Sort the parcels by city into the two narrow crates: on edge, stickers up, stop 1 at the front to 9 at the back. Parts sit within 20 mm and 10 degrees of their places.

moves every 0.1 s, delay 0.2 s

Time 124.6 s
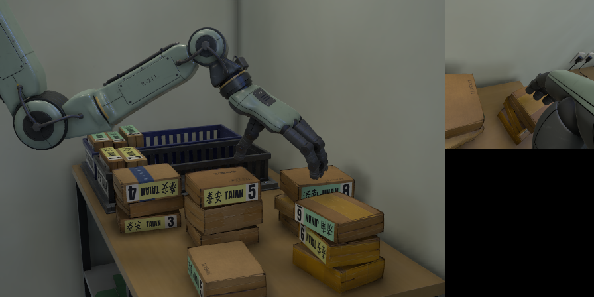C516 R532590518512599512576499435115t520469637i527643637m505644638r484644633e417565529

R531509454501526497500
R524511465500520497500
R515510478499513498500
R507506490
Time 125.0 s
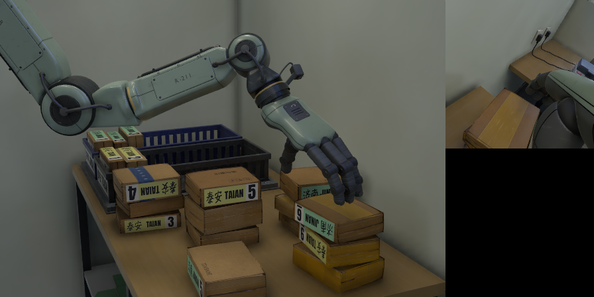C516 R544593502518598509551499414115t520469637i527643637m505644638r484644633e431558526

R502502498499502499500
hold
hold
R500504500500499500500
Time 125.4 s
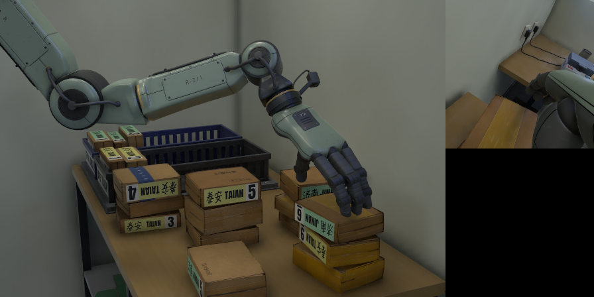C516 R546594499519598508546498411115t520469637i527643637m505644638r484644633e432556525

R501509500
R501516500
R502519501500499500500
R502517501
